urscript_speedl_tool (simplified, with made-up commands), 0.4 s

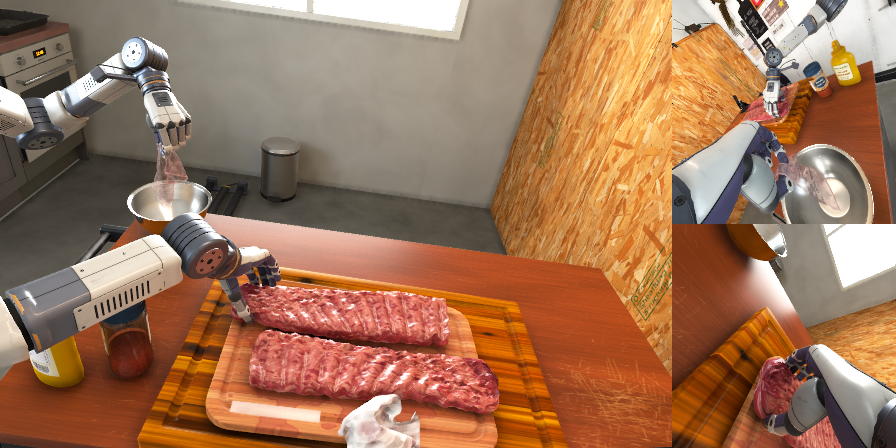R -83 577 605, 37 93 -3, 9 0 100, 70, tips 14 5 124, 21 89 126, 4 91 125, -13 85 121, -27 85 109. L -314 460 893, 10 98 -15, -57 18 80, 0, tips 17 -38 106, 20 -49 108, 7 -46 62, -10 -43 56, -22 -42 51. Camera 1590, 6 55 83, 99 -11 0

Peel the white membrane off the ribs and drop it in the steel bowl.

right: speedl(in_tool([0.000, 0.000, 0.000, 0.00, 0.00, 0.00]), a=5)
right: rq_move(110)
right: set_thumb([0.000, 0.000, 0.000])
right: set_index([0.000, 0.000, 0.000])
right: set_middle([0.000, 0.000, 0.000])
right: set_ring([0.000, 0.000, 0.000])
right: set_little([0.000, 0.000, 0.000])
left: speedl(in_tool([0.002, 0.024, 0.134, 0.00, 0.00, 0.00]), a=5)
left: rq_move(255)
left: set_thumb([0.000, 0.000, 0.000])
left: set_index([0.000, 0.000, 0.000])
left: set_middle([0.000, 0.000, 0.000])
left: set_ring([0.000, 0.000, 0.000])
left: set_little([0.000, 0.000, 0.000])
